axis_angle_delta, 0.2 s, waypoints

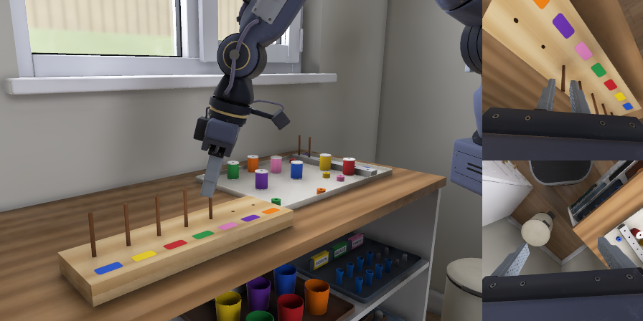R 377 -9 292, 0 0 -100, 0 100 0, 110. L 119 670 90, 4 26 -97, -99 15 0, 22. Base. Camera -527 665 289, 97 -8 -23, -8 -100 0

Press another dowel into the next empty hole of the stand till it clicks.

right position: 0.0 -0.1 0.0; rotation: 0.98 -0.19 -0.06 0.1
left position: 1.0 -0.3 4.3; rotation: -0.05 0.05 -1.00 1.0
base: 0.0 0.0 0.0
